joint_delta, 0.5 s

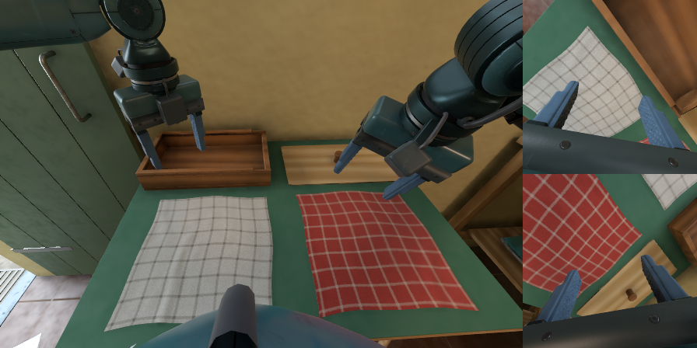R joints 79 56 -46 137 -85 108 -69, 342 -195 149, 30 11 -95, 52 82 26, 75. L joints 118 32 -102 99 114 -90 100, 439 113 149, 0 0 -100, 58 -82 0, 75. Torso joints 247. Base. Head -5 42. Camera 112 -8 381, 74 -7 -67, -9 -100 0

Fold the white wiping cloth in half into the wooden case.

R624391328467518479808490 L525561474595502525685490 T496 B500500500
